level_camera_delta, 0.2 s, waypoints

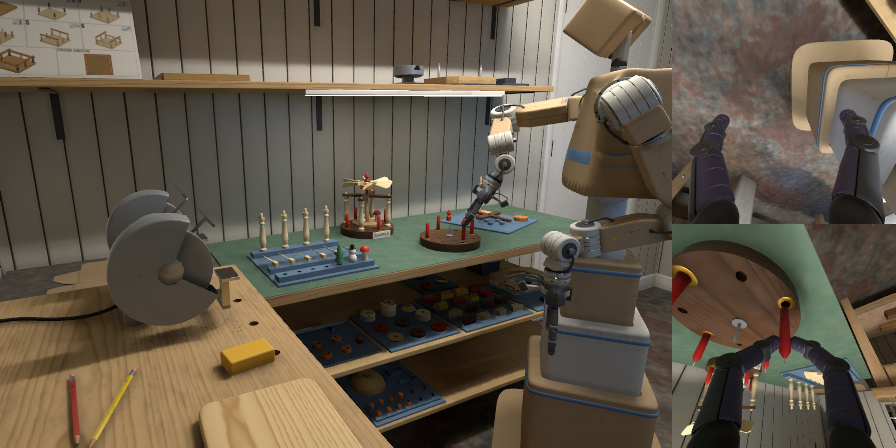R 445 381 1523, -49 87 9, -22 -2 -98, 8, tips 0 -12 145, 0 13 146. L 537 559 1040, 0 100 0, 39 0 92, 126, tips 0 75 146, 0 -74 147. Base. Camera 1263, 0 24 97, 100 1 0

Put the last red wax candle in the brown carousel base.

R499505498500500500492t500521489i500468481 L500500500500500500500 B500500500
